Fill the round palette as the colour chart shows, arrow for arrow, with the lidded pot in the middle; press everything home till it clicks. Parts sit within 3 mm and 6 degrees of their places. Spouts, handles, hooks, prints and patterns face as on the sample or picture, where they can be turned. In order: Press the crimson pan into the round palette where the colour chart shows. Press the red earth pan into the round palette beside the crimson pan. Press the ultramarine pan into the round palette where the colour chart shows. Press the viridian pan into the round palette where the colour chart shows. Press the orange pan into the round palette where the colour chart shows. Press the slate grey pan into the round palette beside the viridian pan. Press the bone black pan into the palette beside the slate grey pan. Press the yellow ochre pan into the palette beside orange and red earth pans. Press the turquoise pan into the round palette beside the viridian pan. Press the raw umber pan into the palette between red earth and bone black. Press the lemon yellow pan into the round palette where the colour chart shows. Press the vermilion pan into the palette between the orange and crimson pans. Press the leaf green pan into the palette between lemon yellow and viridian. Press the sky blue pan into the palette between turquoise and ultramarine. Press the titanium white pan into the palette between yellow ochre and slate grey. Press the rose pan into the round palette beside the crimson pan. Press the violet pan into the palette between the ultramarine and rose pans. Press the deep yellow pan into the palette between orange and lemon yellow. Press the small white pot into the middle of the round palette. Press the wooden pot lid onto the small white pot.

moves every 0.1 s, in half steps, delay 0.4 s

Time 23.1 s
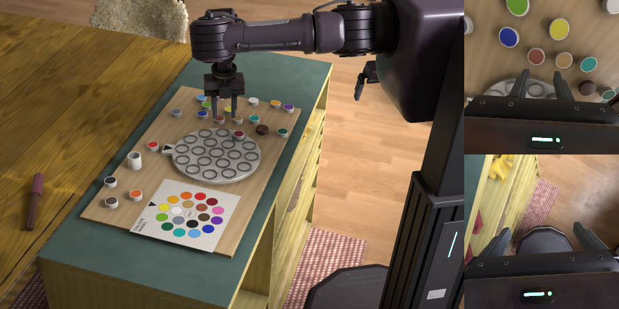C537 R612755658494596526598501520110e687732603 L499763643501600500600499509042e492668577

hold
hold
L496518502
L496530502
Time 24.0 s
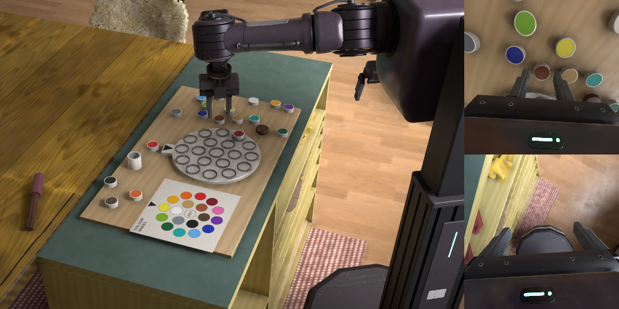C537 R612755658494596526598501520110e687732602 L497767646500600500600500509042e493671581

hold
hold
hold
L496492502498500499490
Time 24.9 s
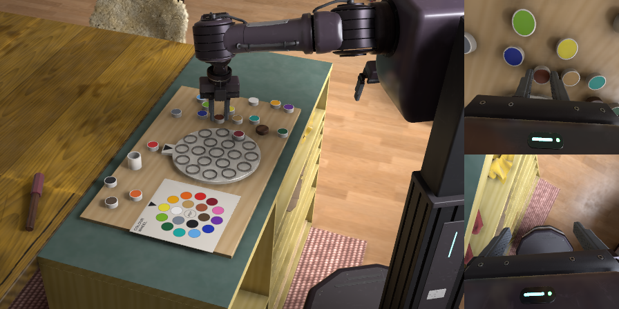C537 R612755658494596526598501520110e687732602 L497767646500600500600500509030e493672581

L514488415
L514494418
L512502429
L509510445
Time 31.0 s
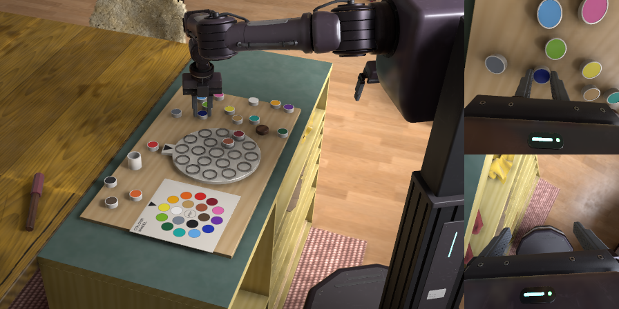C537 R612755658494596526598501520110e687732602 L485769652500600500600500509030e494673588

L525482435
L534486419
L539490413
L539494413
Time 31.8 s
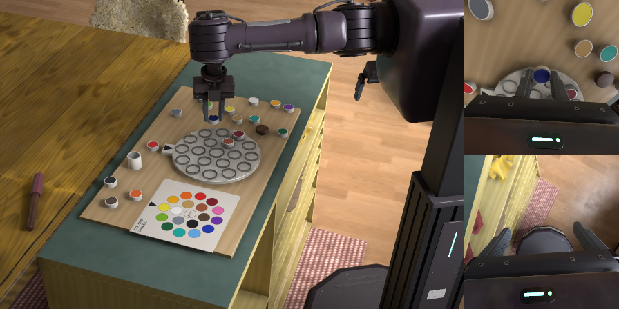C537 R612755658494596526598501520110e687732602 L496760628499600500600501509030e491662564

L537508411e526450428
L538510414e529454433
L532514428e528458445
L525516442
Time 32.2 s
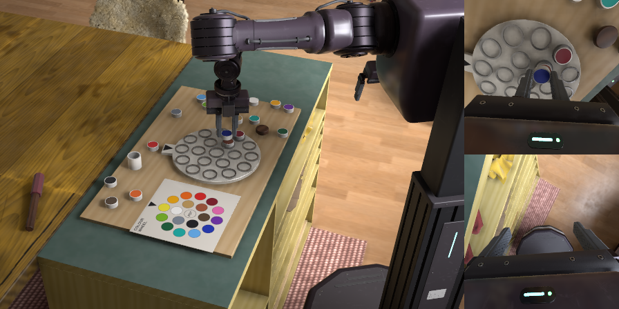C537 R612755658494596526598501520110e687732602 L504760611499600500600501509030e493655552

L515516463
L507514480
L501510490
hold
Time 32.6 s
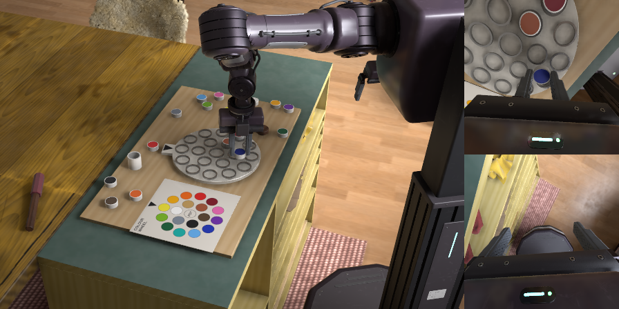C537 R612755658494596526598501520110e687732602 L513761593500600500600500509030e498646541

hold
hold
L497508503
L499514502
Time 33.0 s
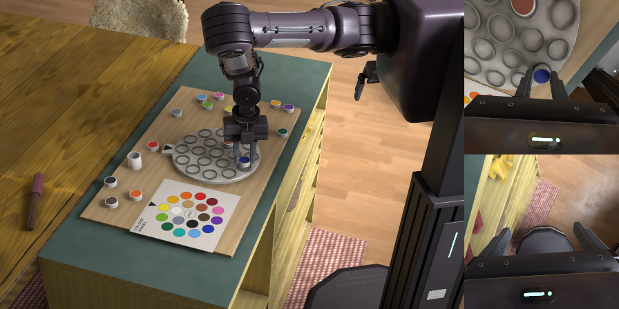C537 R612755658494596526598501520110e687732602 L515763589500600500600500509030e499644538

L497516500
L496516502
L496520502
L497524500
L497524503
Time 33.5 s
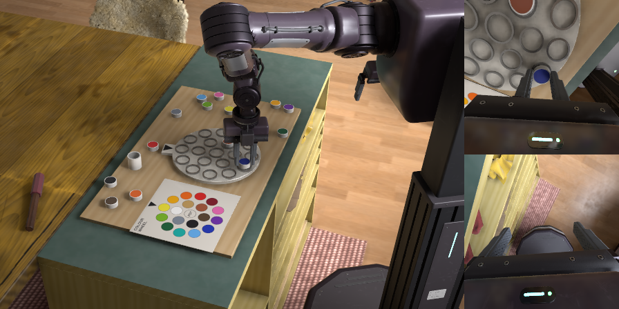C537 R612755658494596526598501520110e687732602 L515765588500600500600500509030e499644539

L497526503
L497518503
L496510502498500499512
L496506502
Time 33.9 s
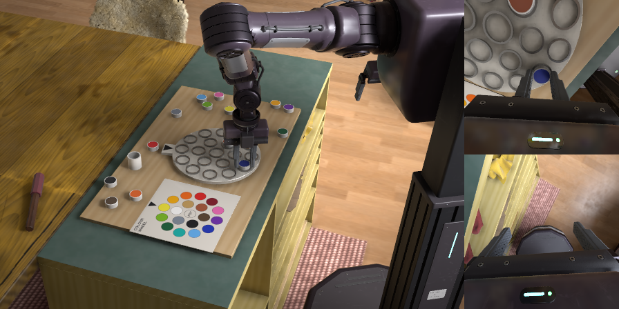C537 R613755658493596526598501520110e687732602 L515766588499600500600501509030e498645540

L497504503
hold
hold
hold
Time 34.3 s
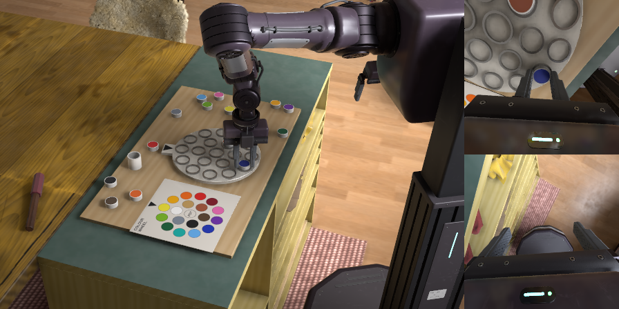C537 R612755658494596526598501520110e686732603 L515766588500600499600500509030e498645540

hold
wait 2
L497504500
hold
hold
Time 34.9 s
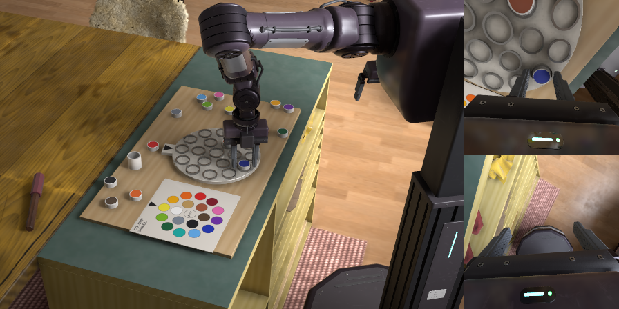C537 R612755658494596526598501520110e687732602 L515766588500600499600500509042e498645540

hold
L499490502
L501476506501502498500
L511476522501506498500
L525482539500510500500
L538492563499512502500
L550500581499512502500
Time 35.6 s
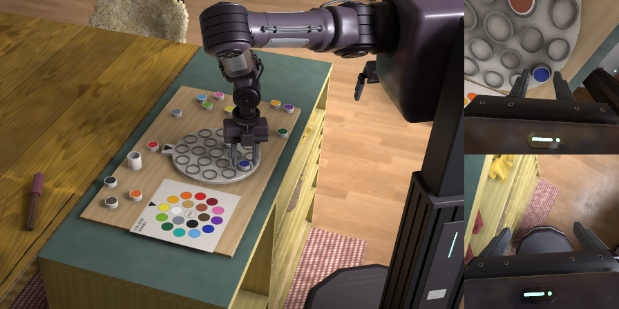C537 R612755658494596526598501520110e687732602 L515764589500600500600500509042e499644540

L555506587500510500500
L555512587500510500500
L556516586500512500500
L555516584500512500500
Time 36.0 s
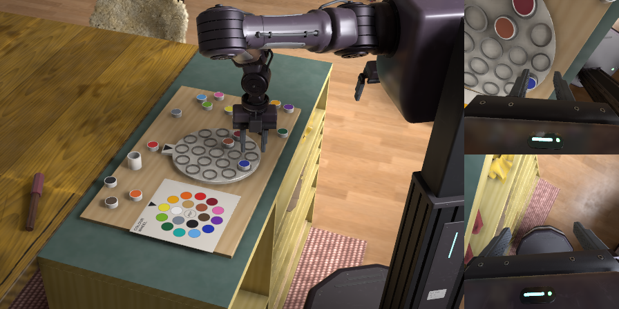C537 R612755658494596526598501520110e687732602 L522760599500600500600500501042e496648543

L546516572500512500500
L537516559500512500500e510534576
L525514539498508499500e509520555
L512508523500504500500
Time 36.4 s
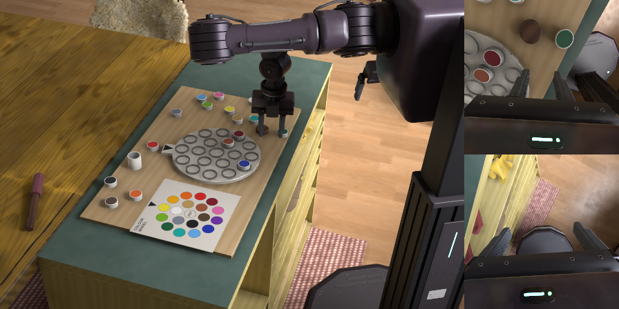C537 R612755658494596526598501520110e687732603 L535761618500600500600500493042e491663564

L505506509500502500500
hold
hold
hold
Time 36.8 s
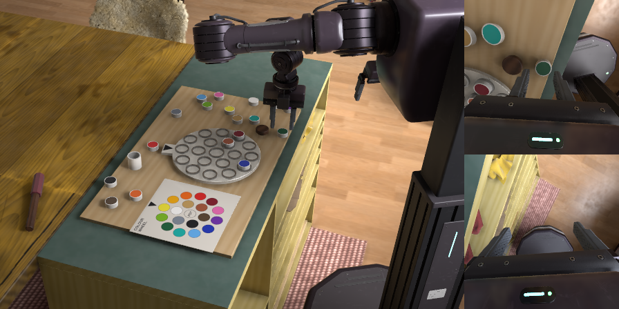C537 R612755658494596526598501520110e687732603 L542764630500600500599500485042e493672580

L496518502
L496530502
L497528503
L499520502500500500482
L499514502
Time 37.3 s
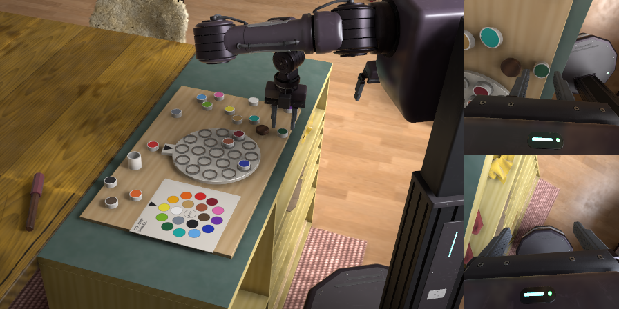C537 R612755658494596526598501520110e687732603 L543764630500600500599500485042e493673582

L497510500
hold
L496506502
hold
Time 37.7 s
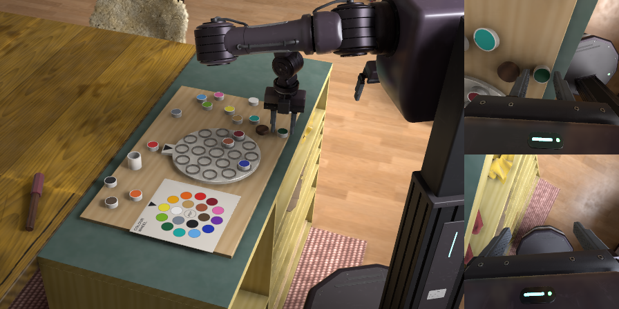C537 R612755658494596526598501520110e687732603 L543768631500600500599500485042e494675582

hold
hold
L497506500498500499490
hold
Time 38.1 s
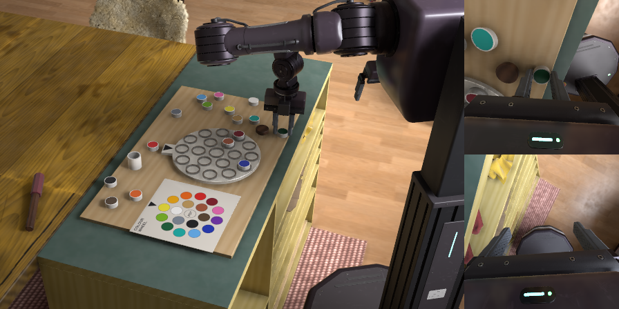C537 R612755658494596526598501520110e687732603 L543769630500600500599500485030e494675582

hold
L497492500
L493478499
L478476489
L459480474
L435482456
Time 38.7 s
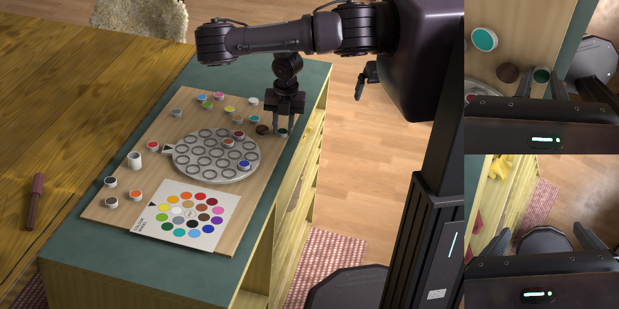C537 R612755658494596526598501520110e687732603 L543769630500600500599500485030e494675582

L417486444
L411490439
L411494439
L412498440
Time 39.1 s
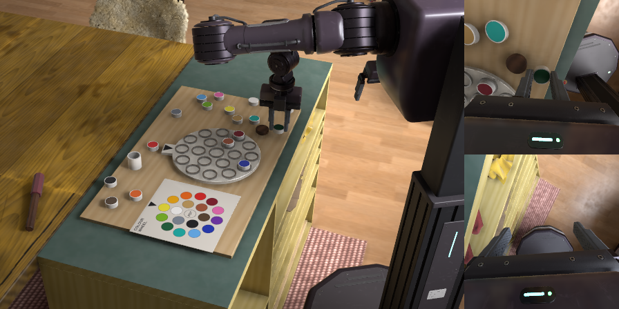C537 R612755658494596526598501520110e687732603 L537763626500600500599500485030e491668571

L411500441
L408504442e527450424
L409506440
L409508440
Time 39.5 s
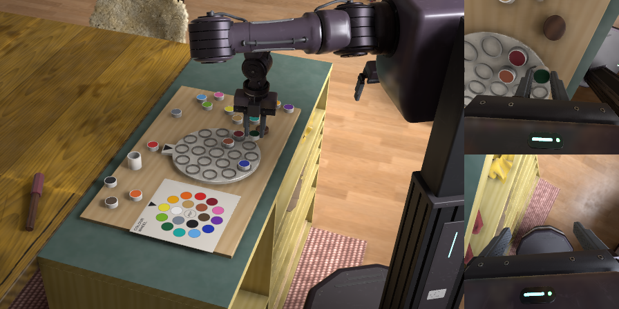C537 R612755658494596526598501520110e687732602 L520760613500600500599500485030e492658556

L412510440
L424512450
L440514460
L456514474
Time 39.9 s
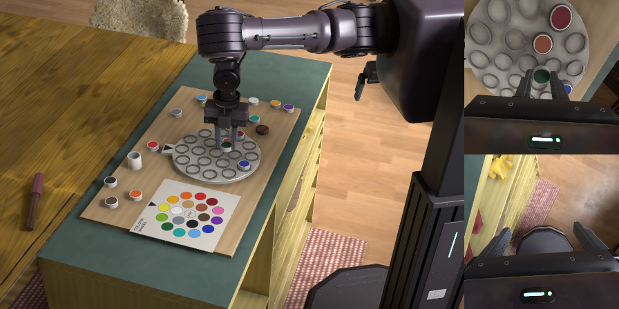C537 R612755658494596526598501520110e687732602 L501760599500600500599500485030e497648543

L473514485
L487510494
hold
hold
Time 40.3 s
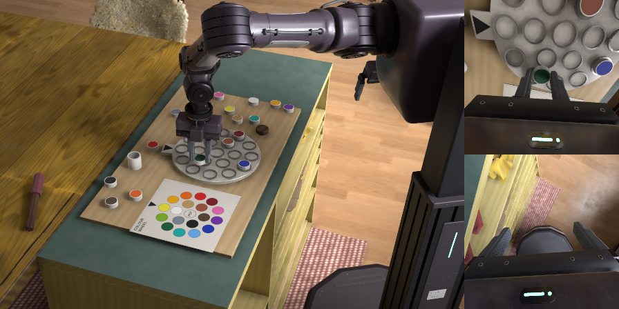C537 R612755658494596526598501520110e687732602 L483762587500600500599500485030e499644538

L496508502
L496512502
L496516502
L496518502
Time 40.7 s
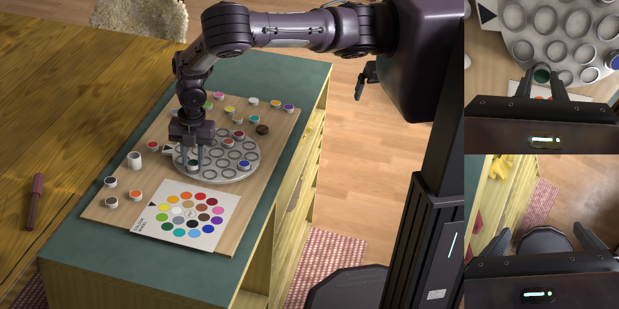C537 R612755658494596526598501520110e687732602 L481763585500600499599500485030e499644539

L497520500
L497522500
L496524502
hold
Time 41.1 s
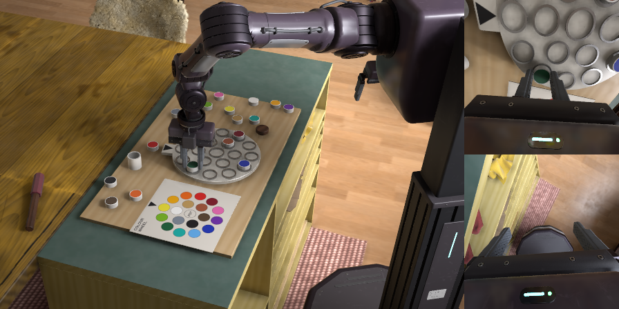C537 R612755658494596526598501520110e687732602 L481765585500600499599500485030e499644539

L496518502
L496510502501502498512
L496506502
L496504502
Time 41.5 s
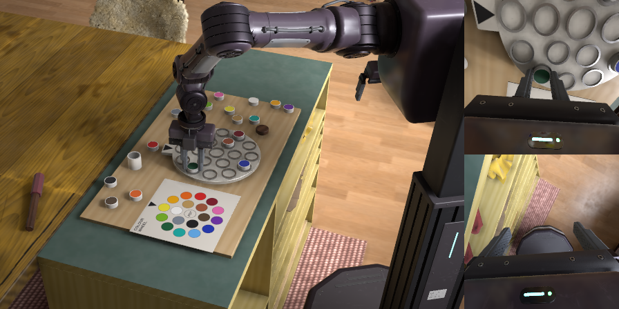C537 R613755658493596526598501520110e687732603 L481766585500600500599500485030e498645540

hold
hold
hold
hold
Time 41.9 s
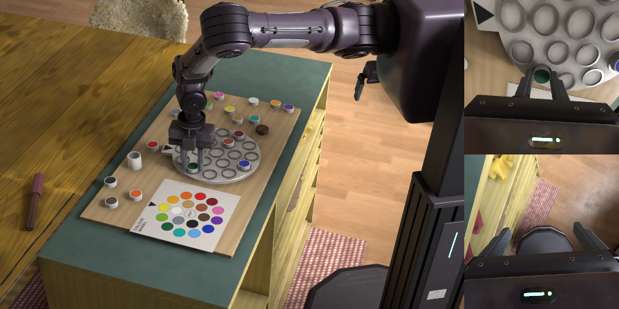C537 R612755658494596526598501520110e686732603 L481766585500600500599500484041e498645540

L499504502
hold
hold
L496490502
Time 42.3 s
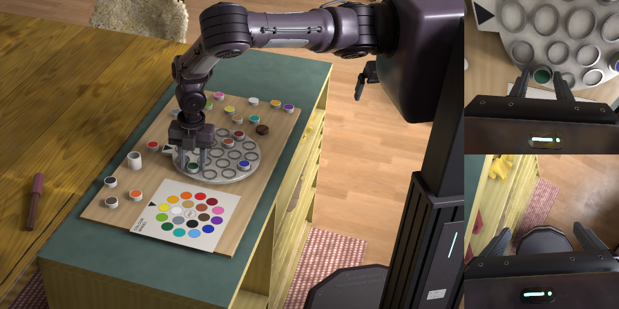C537 R612755658494596526598501520110e687732602 L481766585500600500599500484042e499644540

L493476499e520480467
L481476489
L465482479
L444492467
L431500458
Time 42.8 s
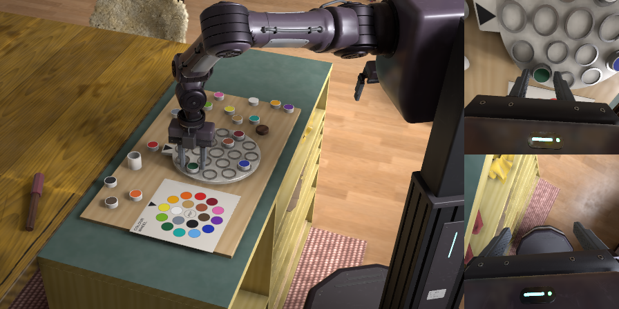C537 R612755658494596526598501520110e687732602 L481764585500600500599500484042e499644539

L425506453
L423512452
L425516453
L426518454
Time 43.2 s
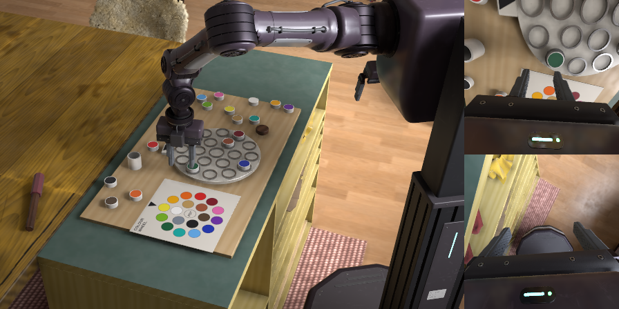C537 R612755658494596526598501520110e687732602 L471760578500600500599500484042e501641536

L437516460
L449516471
L463512479
L477508486
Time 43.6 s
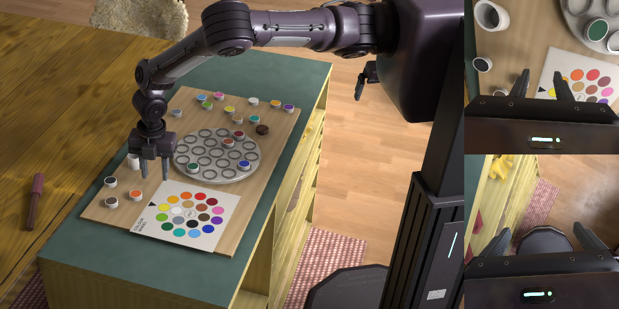C537 R612755658494596526598501520110e687732602 L455762566500600500599500484042e499643539

L488506495
hold
hold
hold
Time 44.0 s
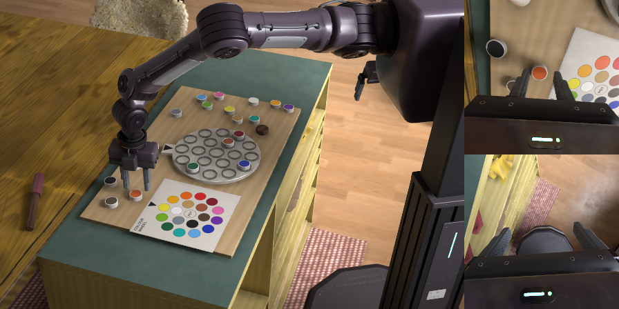C537 R612755658494596526598501520110e687732602 L447764561500600500599500484042e497646542

L496516499
L496528499
L496528502
L496520502500500500482
L497514500
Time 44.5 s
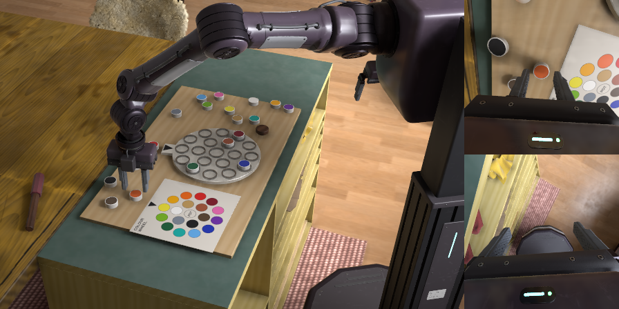C537 R612755658494596526598501520110e687732602 L447764561500600500599500484042e497646542

L496510499
hold
hold
hold
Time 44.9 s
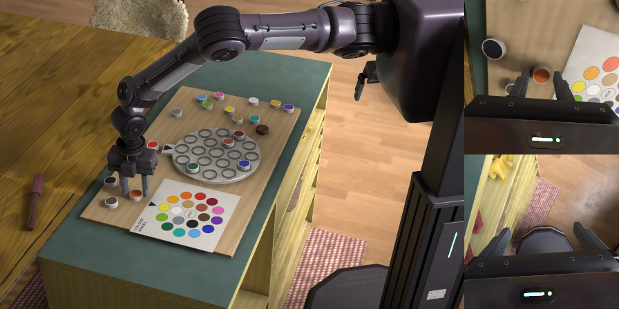C537 R612755658494596526598501520110e687732602 L447768561500600500599500484042e496648544

hold
hold
hold
L496490502500500500490
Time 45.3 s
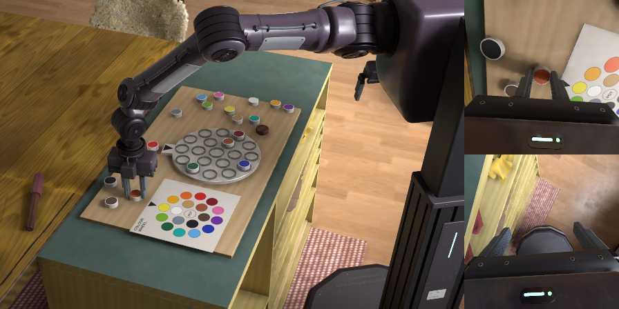C537 R612755658494596526598501520110e687732602 L447769561500600500599500484029e496649544

L501478506
L511476522e518472466
L522480542e518478466
R497504503 L537484565498500499500e514480477
L550488586e510484485
L555492593
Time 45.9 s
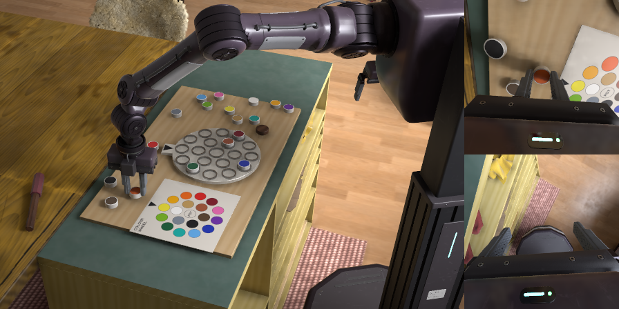C537 R612755658494596526598501520110e687732602 L448766562500600500599500484029e497646542

L555496593
L555498593
L555500593
L557504591
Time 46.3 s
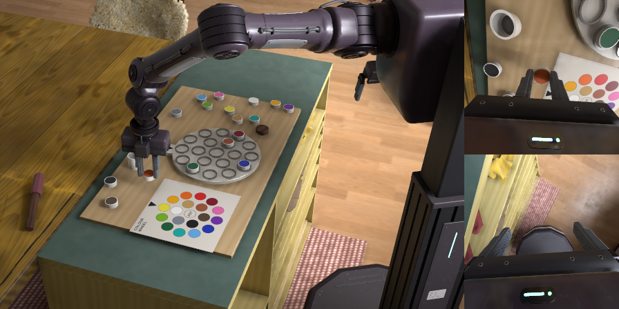C537 R612755658494596526598501520110e687732602 L457761578500600500599500484029e497646542

L558506593
L557508594
L554510592
L545512577
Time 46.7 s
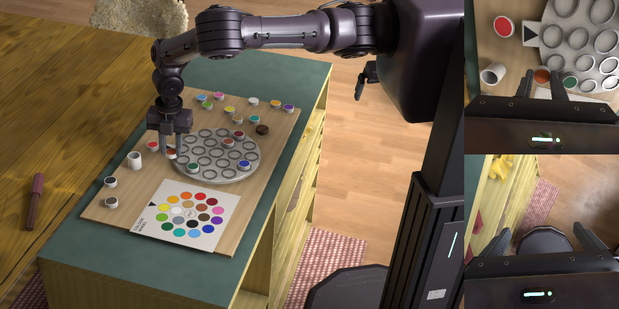C537 R612755658494596526598501520110e687732602 L469760595500600500599500484029e495649545

L535512561
L522514542
L512514526
L503510513
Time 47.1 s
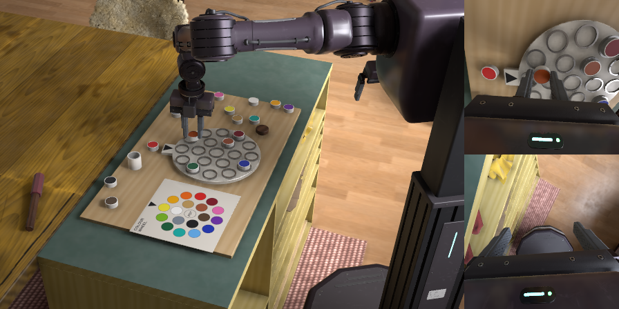C537 R612755658494596526598501520110e687732602 L482761616500600500599500484029e492657555

L498506506
hold
hold
L497510503
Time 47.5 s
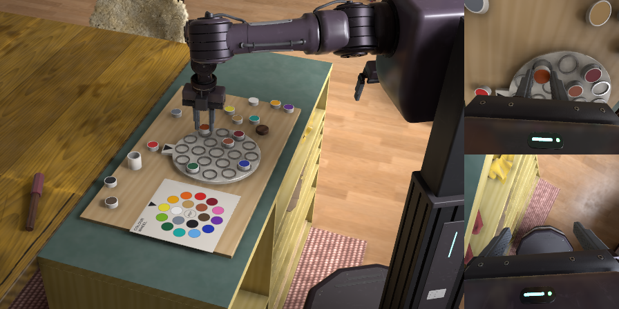C537 R612755658494596526598501520110e687732602 L488763626500600500599500484029e491662563

L497516503
L496518502
L496518502
L496520502
L497524503
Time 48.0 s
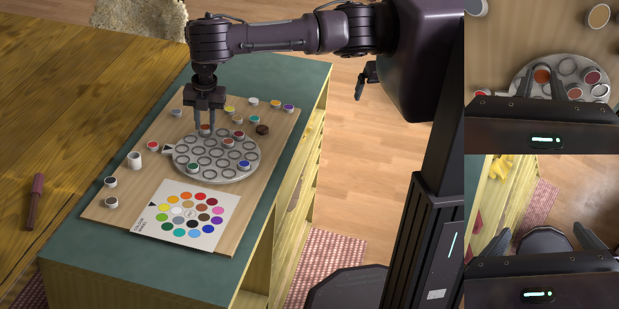C537 R612755658494596526598501520110e687732602 L488764626500600500599500484029e491663563

L497526503
L497528503
L497520503
L497512503500500500513
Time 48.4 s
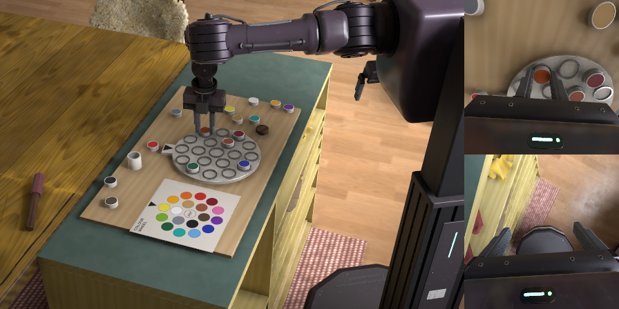C537 R612755658494596526598501520110e687732602 L488766626500600500599500484028e491663564

L497508503
L497506503
hold
hold
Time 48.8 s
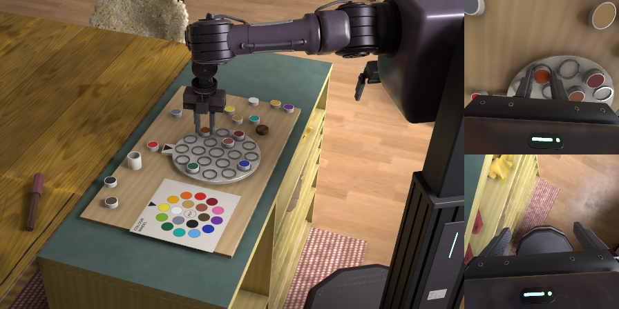C537 R612755658494596526598501520110e686732603 L488766626500600500599500484029e491664564

hold
hold
hold
hold
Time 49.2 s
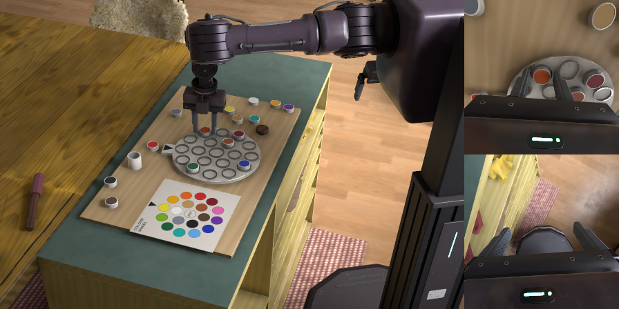C537 R612755658494596526598501520110e687732603 L488766626500600500599500484042e491664564

L496490502
L493476505
L483474520
L472484537
L454496558
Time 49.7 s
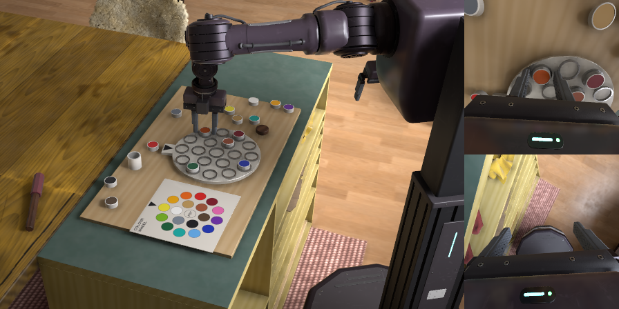C537 R612755658494596526598501520110e687732602 L488765626500600500599500484042e491663563

L443506572
L438512578e505520566
L439516577
L445518569
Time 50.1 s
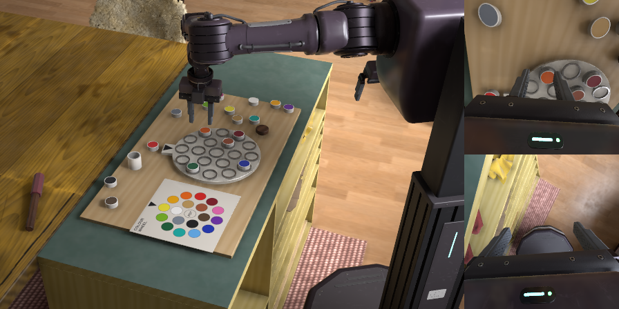C537 R612755658494596526598501520110e687732602 L484760631500600500599500484042e491664565

L456520552
L468516536
L478512523
L486510514
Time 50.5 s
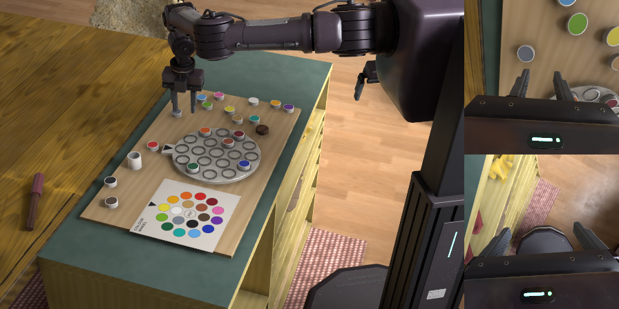C537 R612755658494596526598501520110e687732602 L470762649500600500599500484042e494672587

hold
hold
hold
L492518504
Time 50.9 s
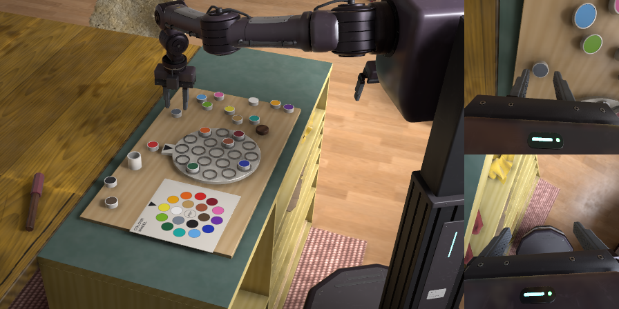C537 R612755658494596526598501520110e687732602 L466764654500600500599500484042e496674594

L492530504
L493530505
L495524506500500500482
L496516505
L495512503
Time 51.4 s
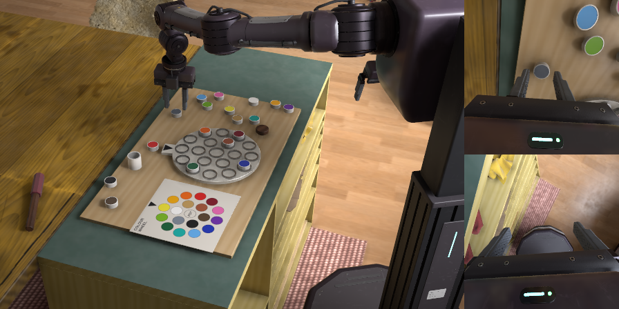C537 R612755658494596526598501520110e687732602 L465766654500600500599500484042e497675596

hold
hold
L493508505498500499500
hold
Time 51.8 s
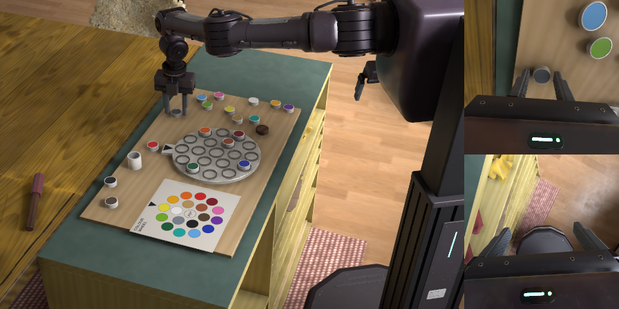C537 R612755658494596526598501520110e687732602 L466769654499600500599501484036e498676597

L493508505500500500490
hold
hold
L495494503498500499500
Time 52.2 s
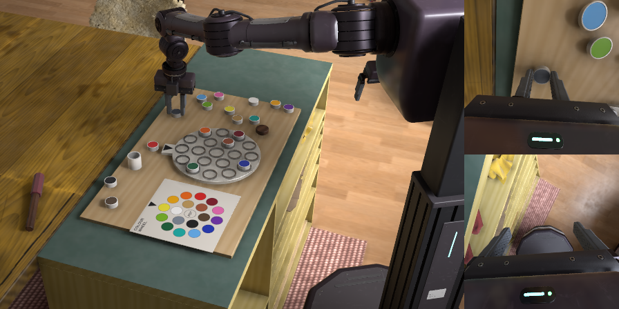C537 R612755658494596526598501520110e687732602 L466769654500600500599500484029e498676597

L497480497
L504476480
L513480459
L524484431
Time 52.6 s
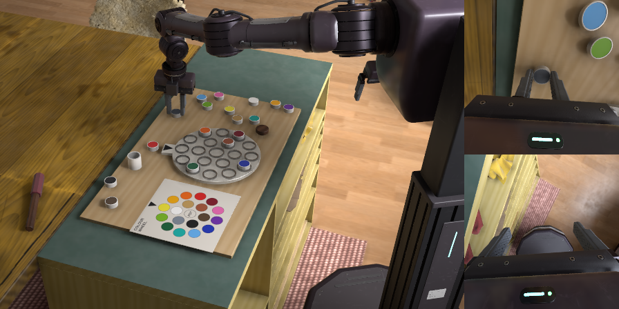C537 R612755658494596526598501520110e687732602 L465769654499600500599501484029e498676597

L531490409
L535492402
L537496403
L535500404
